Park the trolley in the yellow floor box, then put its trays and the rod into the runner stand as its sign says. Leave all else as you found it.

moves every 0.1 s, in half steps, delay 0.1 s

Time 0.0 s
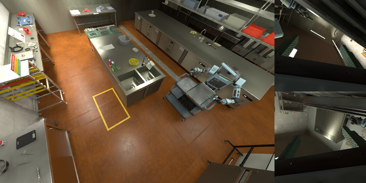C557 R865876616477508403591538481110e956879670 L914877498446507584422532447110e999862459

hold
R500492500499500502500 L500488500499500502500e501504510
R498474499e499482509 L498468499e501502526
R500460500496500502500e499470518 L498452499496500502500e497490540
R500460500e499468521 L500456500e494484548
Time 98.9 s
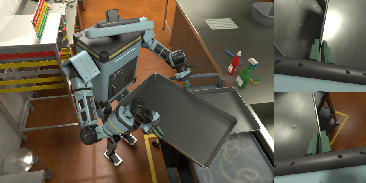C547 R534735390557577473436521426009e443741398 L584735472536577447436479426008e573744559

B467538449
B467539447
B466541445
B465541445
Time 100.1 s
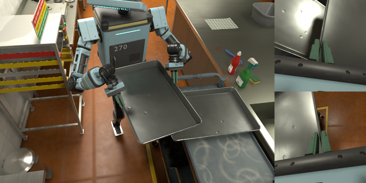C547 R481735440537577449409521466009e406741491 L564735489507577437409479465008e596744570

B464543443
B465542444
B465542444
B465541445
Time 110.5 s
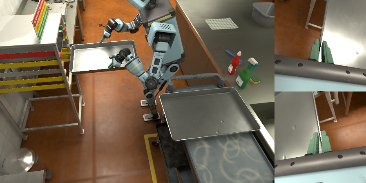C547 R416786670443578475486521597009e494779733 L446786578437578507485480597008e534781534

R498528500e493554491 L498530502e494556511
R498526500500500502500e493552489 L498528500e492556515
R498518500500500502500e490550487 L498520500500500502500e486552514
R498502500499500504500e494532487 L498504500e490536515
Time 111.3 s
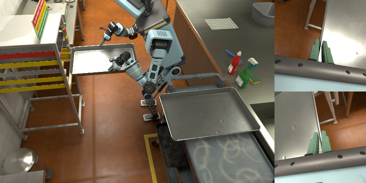C547 R416792670441576474485521597009e491795729 L445793578435576506485480597008e531797539

R486500498498500502500 L486498498
R469498494 L470498496500500502500
R457496492 L458498494
R453498492 L454498494
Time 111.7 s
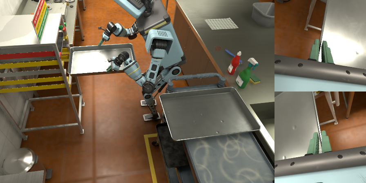C547 R411792669440576474485521597009e490795728 L441793578435576506485480597008e529797539

R451498491 L448496493
R445498489 L443498492
R427498486 L427498490
R412498482 L411498488
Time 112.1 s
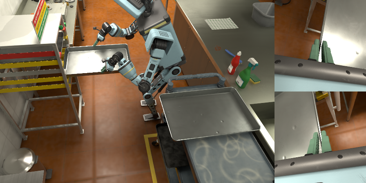C547 R399793668440576474485521597009e483792724 L429793576435576506485480597008e521796541

R404496481 L403496487
R404496481 L403496487
R404496481498498502500 L403496487
R404496481 L403496489
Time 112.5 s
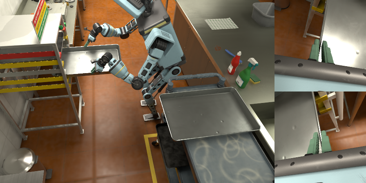C547 R377793664441576474485521597009e471785716 L408793572435576506485480597008e507791544

R404494479 L403494489
R408496480 L405496489
R426498482 L422498492
R448500485 L444500495
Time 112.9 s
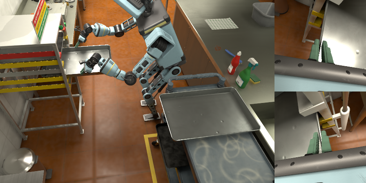C547 R357793661440576474485522597009e458774706 L387793569435576506485480597008e492783548

R463498487 L460500499
R469502488500498500522 L468500500
R483502492 L481500504
hold
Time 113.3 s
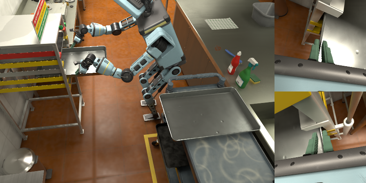C547 R348793659440576474485521596021e453765700 L379794568435576506485480597008e486778551

hold
R504498503 L498496500
R512482502 L478498497
R524468501500500500496 L456498494
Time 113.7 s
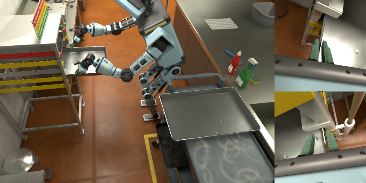C547 R349793659441576473484522596031e452765699 L378794568435576506486480597008e485778551

R547470494502498500500 L444496495
R571482483506496503493 L444496499
R588494475508496503500 L452496498
R597500470506494503495 L466498499
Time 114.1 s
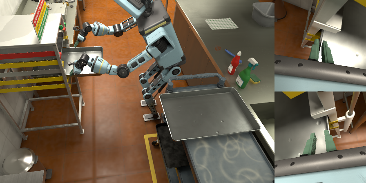C547 R361787657440576474482519597023e456771704 L367794566435576506486480597009e478770555

R601502467506494503500e542546522 L482498502
R601502469508494503496 L492498503
R601500467508494503500
R601502467508494503496
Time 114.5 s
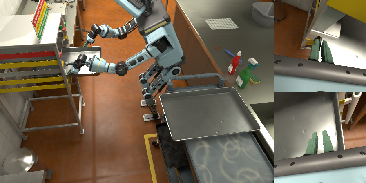C547 R382787650439575476478513597014e465781708 L363794566435576506486480597008e475766557

R599502469508494503500
R599502469508492503500
R601502467508492503500
R599502467508494503490
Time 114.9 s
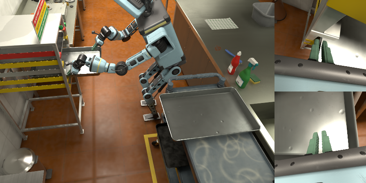C547 R404787643438575477473507596010e473788708 L363794566435576506486480597008e475766557

R599502467507494505500
R593506470505494505500
R568522477503496504500e526518501
R538540485501498506500
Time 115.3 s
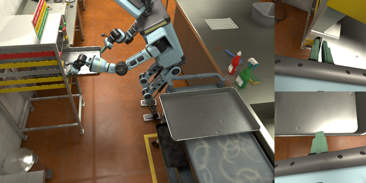C547 R424788636436574477468502595000e480794706 L363794566435576506486480597008e475766557

R511556491499498508500
R491560495499500508500
R474540495499500506500
R466518496
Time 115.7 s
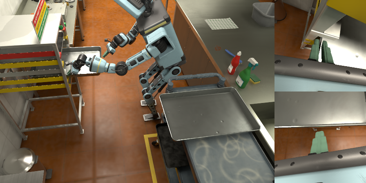C547 R425800634432570477468500595000e486797710 L363794566435576506485480597008e475766557

R476504497
R492500499498500500500
R498498500
hold
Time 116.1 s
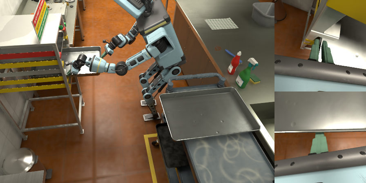C547 R421801633432569476468501595000e486797710 L363794566435576506485480597008e475766557

R498498500 L502500502502500500526
R488498498500500502500
R476498497499500504500 L504502501
R462498495499500506500 L514492500
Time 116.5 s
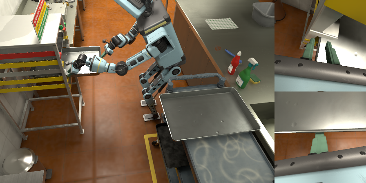C547 R420801633431569476468501595000e485797710 L363793566434575507486479597034e475766557

R450500493499500508500 L530480502
R437500490499500510500e474486497 L548464506
R425500488496500512500e469482494 L563454508
R413498486494500511500 L577450510
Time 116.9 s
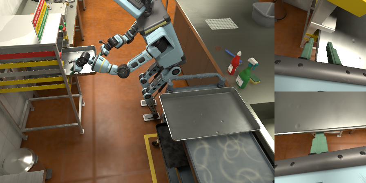C547 R409801631428564475467499595000e482795708 L371787567434575506486479597034e478770554

R405500483494500513500 L589454514500500498500e539530467
R397498482496500516500 L599456515
R397500484496500514500 L601458515501500496500
R397500484494500513500 L601458517
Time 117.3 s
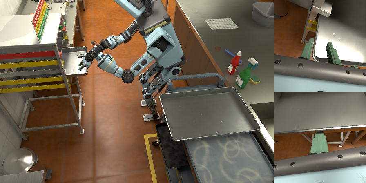C547 R388801628422556474468499595000e475790704 L391777570435576506485479597034e487777547

R397502484494500513500 L599458517
R395500482494500515500e459460460 L601460517501502496500
R399498483496498516500 L599460515e518506482
R409500484496498512500 L593460514e515490462
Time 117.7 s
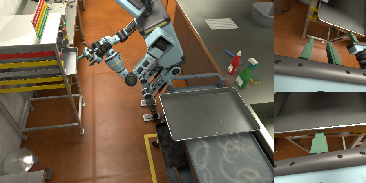C547 R366801625416547472468500595000e467783696 L413768574436576507486479597034e493781544

R423500486497500510500 L581466513e512472443
R441500490 L565474511e507468444
R457500492499500504500 L547482508e503472460
R470500496 L524490505e501484480
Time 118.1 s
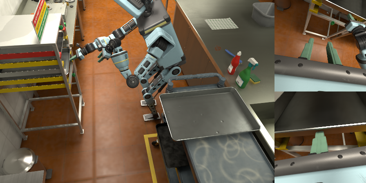C547 R351801622414541470467500595000e460773686 L429761577436577507485479597034e496777534

R478500497 L508496501502500498500e499494492
Le500498498
R496500499
hold
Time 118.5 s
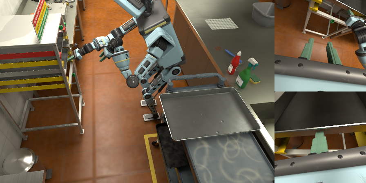C547 R347801622414541470467499595000e457768681 L431760577437577508485478597034e496775531

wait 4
R500502500
hold
hold
R527502506
R555500509
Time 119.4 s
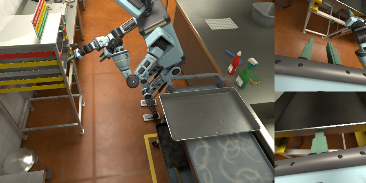C547 R347801622413540470467499595000e457768681 L431760577437577508485478597034e496775531

R572496520498500498500
R579484527499502494500
R580476535499502490510
R575468542498502488508
